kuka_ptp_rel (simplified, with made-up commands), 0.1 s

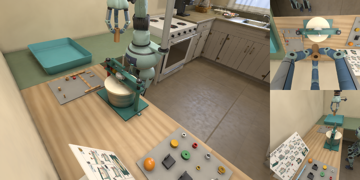R joints -35 19 71 -6 86 -24, 433 280 459, 1 -5 -100, 50 86 -4, 21, tips 0 -16 146, 18 10 146, -16 10 146. Torso joints 306. Base. Camera 828 817 661, -55 -53 -64, -74 67 7

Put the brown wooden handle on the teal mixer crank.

PTP_REL {A1 -0.84, A2 0.07, A3 1.99, A4 -0.07, A5 -1.98, A6 1.03}
GRIP(6.7)
